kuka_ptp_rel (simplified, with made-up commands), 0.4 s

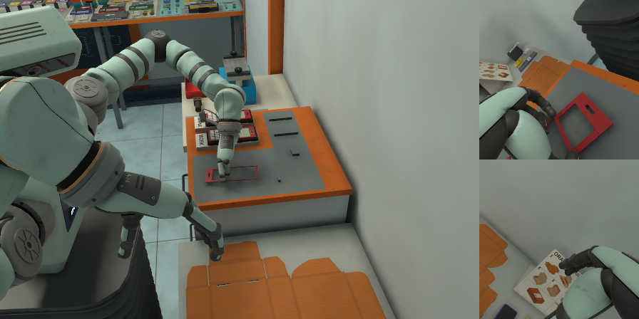R joints 27 116 28 102 150 -115 67, 364 -375 1307, 0 0 -100, 100 0 0, 81, tips 13 -10 103, 18 89 104, 3 90 105. L joints 76 83 -80 115 -72 60 103, 398 219 931, -5 1 -100, 5 100 1, 33, tips 13 -9 92, 13 -71 93, 6 -37 56. Torso joints 240. Base. Camera 447 -695 1666, 0 80 -60, 100 -2 -4

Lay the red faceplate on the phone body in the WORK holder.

R: PTP_REL {A1 0.06, A2 -0.05, A3 0.01, A4 0.04, A5 0.03, A6 -0.09, A7 0.09}
L: PTP_REL {A1 7.44, A2 -5.17, A3 -1.77, A4 -13.11, A5 -3.78, A6 33.51, A7 -43.36}
L: GRIP(17.8)
L: SET_middle({middle_x 0.0, middle_y -1.0, middle_z -1.5})
